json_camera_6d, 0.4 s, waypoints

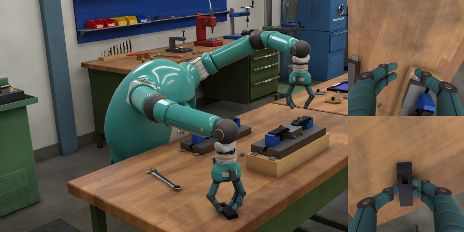R 155 268 1337, 4 96 29, 94 -13 33, 25, tips 0 -22 145, 12 19 147, -12 20 146. L 526 -46 1897, 5 96 29, 85 11 -51, 36, tips 0 27 146, 12 -26 147, -12 -26 147. Base. Camera 665, -5 -96 -28
{"right": {"position": [0.155, 0.268, 1.337], "rotation": [-0.352, -0.258, 0.900, 0.935, -0.134, 0.327], "gripper": 0.025, "thumb": [0.000, -0.022, 0.145], "index": [0.012, 0.019, 0.147], "middle": [-0.012, 0.020, 0.146]}, "left": {"position": [0.526, -0.046, 1.897], "rotation": [0.520, -0.270, 0.810, 0.852, 0.106, -0.512], "gripper": 0.036, "thumb": [0.000, 0.027, 0.146], "index": [0.012, -0.026, 0.147], "middle": [-0.012, -0.026, 0.147]}, "base": [0.000, 0.000, 0.000]}

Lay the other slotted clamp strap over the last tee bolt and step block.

{"right": {"position": [0.152, 0.214, 1.321], "rotation": [-0.351, -0.256, 0.901, 0.936, -0.134, 0.327], "gripper": 0.010, "thumb": [0.000, -0.006, 0.139], "index": [0.012, 0.007, 0.142], "middle": [-0.012, 0.010, 0.143]}, "left": {"position": [0.526, -0.046, 1.897], "rotation": [0.520, -0.270, 0.810, 0.852, 0.106, -0.512], "gripper": 0.036, "thumb": [0.000, 0.028, 0.145], "index": [0.012, -0.027, 0.146], "middle": [-0.012, -0.026, 0.147]}, "base": [0.000, 0.000, 0.000]}
